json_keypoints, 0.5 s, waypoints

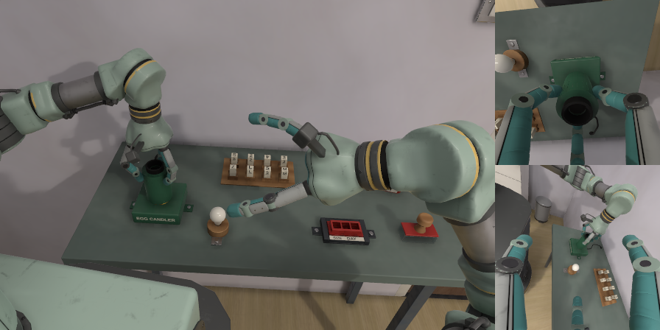R 343 -166 301, 28 83 -48, 95 -31 2, 142, tips 0 -82 147, 71 41 147, -71 41 147. L 507 88 114, 0 0 -100, -54 84 0, 52, tips 0 34 146, 30 -17 146, -29 -17 146. Camera -43 -192 641, 76 10 -64, 16 -99 4
{"right": {"points": [309.6, -265.4, 357.9, 266.3, -140.5, 298.8, 420.4, -190.6, 302.4], "thumb": [0.0, -81.8, 146.7], "index": [70.7, 40.8, 146.7], "middle": [-70.7, 40.8, 146.7]}, "left": {"points": [507.9, 88.0, 233.5, 487.8, 118.7, 113.7, 526.9, 57.8, 113.4], "thumb": [0.0, 34.1, 146.1], "index": [30.0, -17.0, 146.3], "middle": [-29.4, -17.0, 146.0]}}

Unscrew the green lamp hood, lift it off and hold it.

{"right": {"points": [309.4, -265.4, 358.0, 266.2, -140.6, 298.8, 420.3, -190.6, 302.6]}, "left": {"points": [507.9, 87.3, 234.4, 490.2, 126.0, 114.7, 524.3, 49.5, 114.2], "thumb": [0.0, 40.4, 146.5], "index": [35.0, -20.1, 146.8], "middle": [-33.7, -19.2, 146.3]}}
